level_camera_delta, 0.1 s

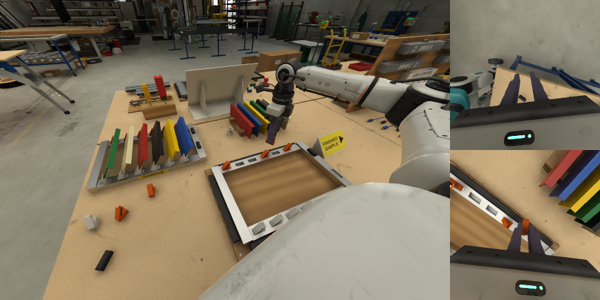R 196 397 498, 0 100 0, 61 0 79, 15. L -470 320 -16, 0 100 0, -74 0 68, 29. Base. Head -34 43. Camera 488, 0 68 73, 100 0 0

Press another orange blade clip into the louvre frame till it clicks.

R506500493500464500485 B500500500 E501500
